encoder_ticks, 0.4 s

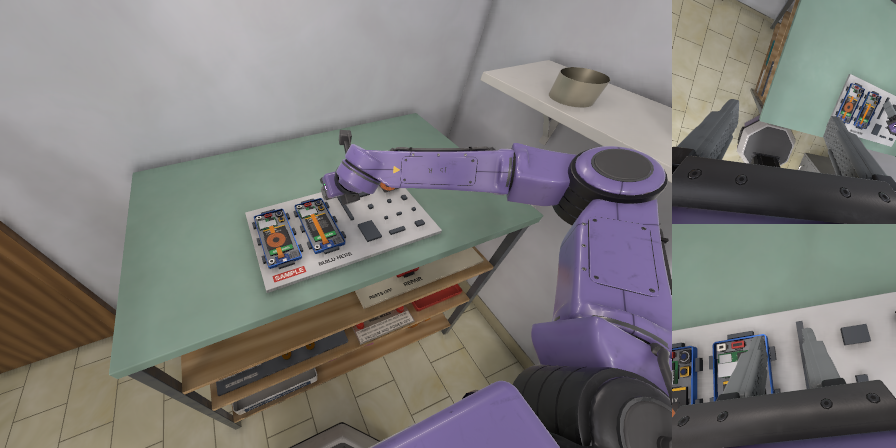R joints 109 54 67 108 43 66 47, 620 -227 61, 64 1 -76, 1 -100 0, 40. L joints 167 -9 -34 75 66 -108 -162, 506 339 385, 28 -18 -94, 17 -96 23, 94. Torso joints 635. Base. Head -22 48. Camera 123 -30 530, 62 -25 -74, -37 -93 0
3284,2663,2805,3277,2542,2804,2579,40,3943,1950,1663,2900,2802,818,201,94,635,0,0,2048,1798,2593

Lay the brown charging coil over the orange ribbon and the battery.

3301,2801,2787,3221,2653,2722,2389,60,3942,1950,1662,2901,2801,819,200,94,635,0,0,2048,1798,2593
